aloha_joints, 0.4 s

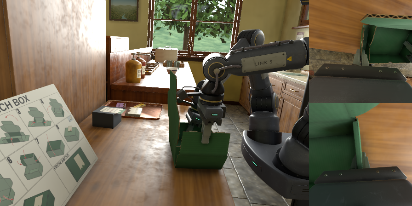R joints -50 41 -24 104 -18 32 41, 470 -4 20, 31 2 -95, 5 -100 0, 9. L joints 29 18 32 90 -24 76 11, 451 284 137, 0 -12 -99, 6 -99 12, 2. Torso joints 395. Base. Camera 604 945 419, 1 -97 -26, -100 -3 5
[0.511, 0.314, 0.563, 1.579, -0.412, 1.325, 0.195, 0.02, -0.869, 0.722, -0.423, 1.814, -0.312, 0.564, 0.710, 0.08, 0.395, 0.000, 0.000, 0.000]

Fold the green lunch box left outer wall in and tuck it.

[0.665, 0.313, 0.557, 1.491, -0.237, 1.369, -0.036, 0.36, -0.890, 0.745, -0.449, 1.837, -0.326, 0.504, 0.748, 0.00, 0.395, 0.000, 0.000, 0.000]
